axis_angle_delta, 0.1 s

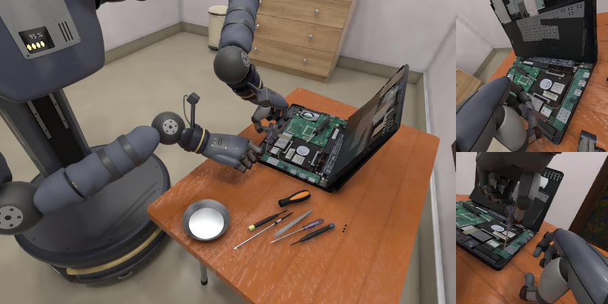R 519 150 544, 29 44 -85, 91 14 38, 17, tips 17 25 106, 17 69 107, 6 44 74, -10 40 66, -21 40 59. L 543 229 598, 4 3 -100, -58 -81 -4, 1, tips 17 -34 107, 19 -55 108, 6 -45 63, -10 -43 56, -22 -42 51. Camera 690 -290 1003, -34 65 -68, 87 49 3

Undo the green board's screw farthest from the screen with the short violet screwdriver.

right position: 0.0 0.0 0.0; rotation: -0.51 0.57 -0.64 0.1; gripper: 1.7; thumb: 0.0 0.0 0.1; index: 0.0 0.0 0.0; middle: 0.0 0.0 0.0; ring: 0.0 0.0 -0.1; little: 0.0 0.0 0.0
left position: 0.2 0.0 0.0; rotation: -0.01 0.00 -1.00 25.7; gripper: 0.0; thumb: 0.3 -2.3 -1.4; index: 0.4 2.1 -1.7; middle: 0.0 0.0 0.0; ring: 0.0 -0.1 0.0; little: 0.0 0.0 0.0
